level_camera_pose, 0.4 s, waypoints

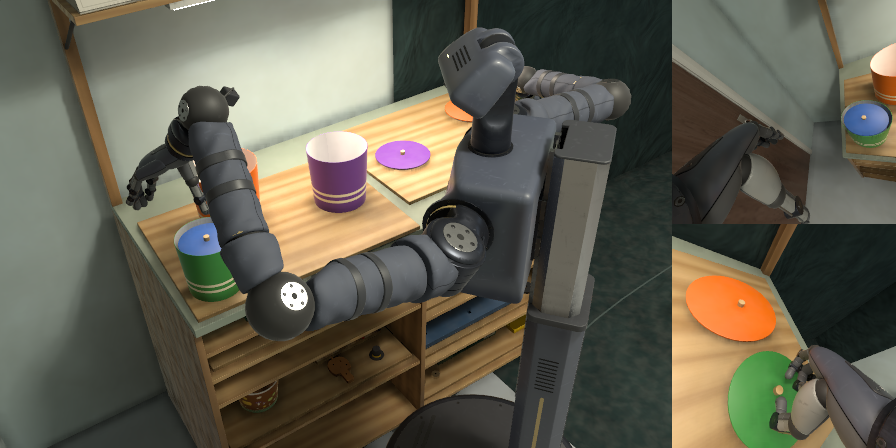R 483 1021 1853, 0 100 0, 31 0 95, 16, tips 17 25 107, 17 69 108, 6 44 74, -10 41 66, -21 39 59. L -313 651 973, 0 100 0, 93 0 -38, 96, tips 15 12 123, 21 -106 124, 4 -106 125, -13 -107 122, -28 -104 102. Base. Camera 1056, -4 59 81, 100 6 0
R621755713500600500531500595016t500500500i500500500m500500500r500500500l500500500 L422663493500600500593500462096t500500500i500500500m500500500r500500500l500500500 B500500500

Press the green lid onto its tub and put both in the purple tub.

R621759713500600500531500595008t501505500i501495500m500500499
